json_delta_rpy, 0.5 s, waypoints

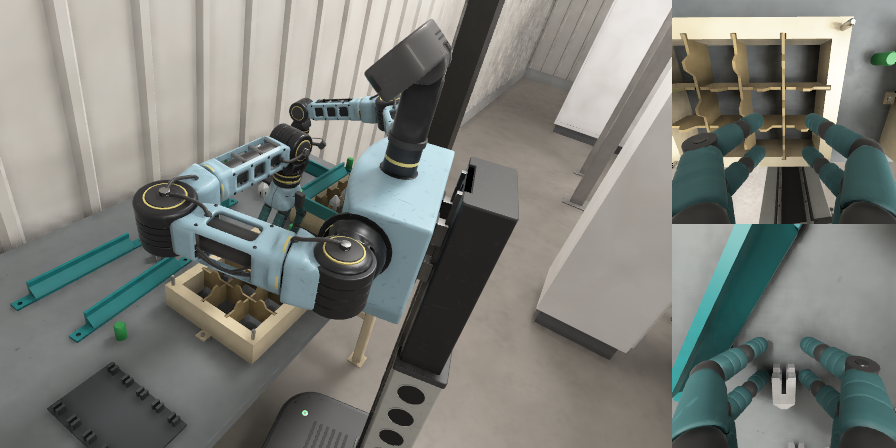R 441 -554 18, 0 0 -100, -36 93 0, 30, tips 19 -23 131, 19 23 132, -19 23 131, -19 -23 131. L 278 -55 150, 0 0 -100, -24 -97 0, 38, tips 19 27 131, 19 -27 131, -19 -27 131, -19 27 131. Base. Camera -6 696 760, 17 -80 -57, -93 -32 17

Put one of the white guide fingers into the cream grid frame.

{"right": {"grip": 0.11, "thumb": {"thumb_x": 0.0, "thumb_y": 7.3, "thumb_z": 0.0}, "index": {"index_x": 0.0, "index_y": -8.7, "index_z": -1.0}, "middle": {"middle_x": 0.0, "middle_y": -8.1, "middle_z": -1.0}, "ring": {"ring_x": 0.0, "ring_y": 7.9, "ring_z": -0.5}}, "left": {"position": {"x": 0.1, "y": 0.1, "z": 0.0}, "thumb": {"thumb_x": 0.0, "thumb_y": 0.1, "thumb_z": 0.0}, "index": {"index_x": 0.0, "index_y": -0.4, "index_z": -0.1}, "middle": {"middle_x": 0.0, "middle_y": -0.1, "middle_z": -0.1}, "ring": {"ring_x": 0.0, "ring_y": 0.1, "ring_z": -0.1}}, "base": {"forward": 0.0, "left": -0.1, "turn_left": 0.0}}
